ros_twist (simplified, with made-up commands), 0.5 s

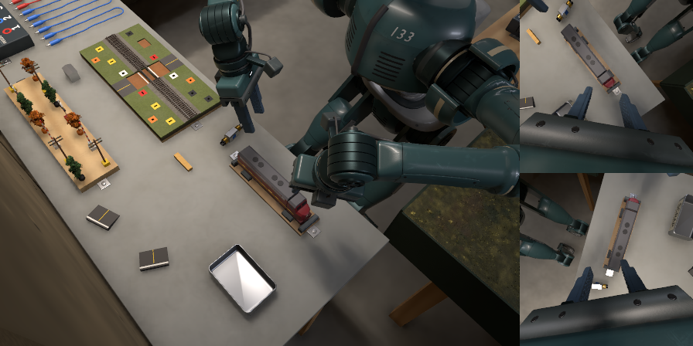R 452 22 155, -14 30 -94, 77 63 8, 50. L 452 227 159, -9 -31 -95, -74 65 -14, 50. Camera 745 473 789, -31 -44 -84, -85 53 4

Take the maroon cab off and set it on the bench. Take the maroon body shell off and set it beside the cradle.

right_twist: {linear: {x: 0.006, y: 0.152, z: -0.076}, angular: {x: 0.17, y: 0.21, z: -0.66}}
right_gripper: {position: 0.050}
left_twist: {linear: {x: -0.007, y: -0.022, z: -0.047}, angular: {x: -0.20, y: 0.17, z: 0.63}}
left_gripper: {position: 0.050}
